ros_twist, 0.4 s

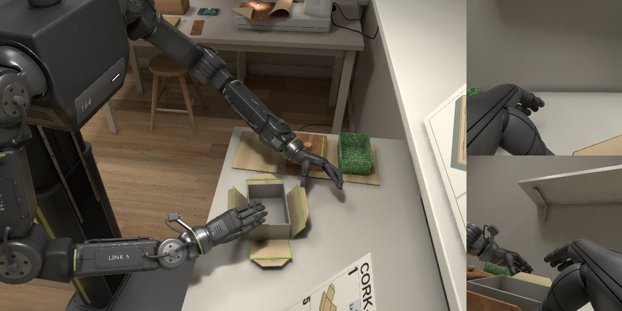R 455 -30 884, 34 79 -51, 69 16 71, 81, tips 12 -11 103, 17 88 105, 3 90 105, -11 90 102, -23 88 86. L 617 129 860, 36 -71 -61, -93 -26 -24, 81, tips 12 10 103, 17 -87 105, 4 -90 105, -10 -90 102, -23 -85 87. Base. Camera 632 -608 1602, -25 71 -66, 95 30 -3

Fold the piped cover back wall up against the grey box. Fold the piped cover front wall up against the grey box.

right_twist: {linear: {x: 0.051, y: 0.037, z: 0.025}, angular: {x: -0.06, y: 0.06, z: 0.18}}
right_gripper: {position: 0.081}
right_thumb: {thumb_x: 0.002, thumb_y: 0.002, thumb_z: 0.003}
right_index: {index_x: 0.000, index_y: 0.000, index_z: 0.000}
right_middle: {middle_x: 0.000, middle_y: 0.000, middle_z: 0.000}
right_ring: {ring_x: 0.000, ring_y: 0.000, ring_z: 0.000}
right_little: {little_x: 0.000, little_y: 0.000, little_z: 0.000}
left_twist: {linear: {x: -0.056, y: -0.014, z: 0.026}, angular: {x: -0.04, y: 0.02, z: 0.31}}
left_gripper: {position: 0.081}
left_thumb: {thumb_x: 0.000, thumb_y: 0.000, thumb_z: 0.000}
left_index: {index_x: 0.000, index_y: 0.000, index_z: 0.000}
left_middle: {middle_x: 0.000, middle_y: 0.000, middle_z: 0.000}
left_ring: {ring_x: 0.000, ring_y: 0.000, ring_z: 0.000}
left_little: {little_x: 0.000, little_y: 0.000, little_z: 0.000}
cmd_vel: {linear: {x: 0.000, y: 0.000}, angular: {z: 0.000}}
